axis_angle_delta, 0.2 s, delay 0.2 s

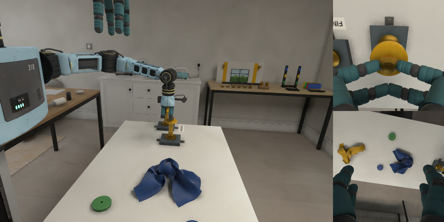R 396 -112 502, 0 0 -100, 0 100 0, 112, tips 19 -66 131, 19 66 131, -19 66 131, -19 -66 131. L 558 334 111, 0 1 -100, -16 -99 -1, 18, tips 19 17 109, 19 -17 109, -19 -5 102, -19 5 103. Base. Camera 471 -587 475, 8 94 -32, 100 -8 3

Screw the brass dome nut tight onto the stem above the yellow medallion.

right position: 0.0 0.0 0.0
left position: 0.2 0.6 0.0; rotation: 0.00 0.00 -1.00 16.4; gripper: 0.3; thumb: 0.0 -1.7 -1.3; index: 0.0 2.3 -2.1; middle: 0.0 1.0 -0.8; ring: 0.0 -1.0 -0.9
base: 0.0 0.0 0.0
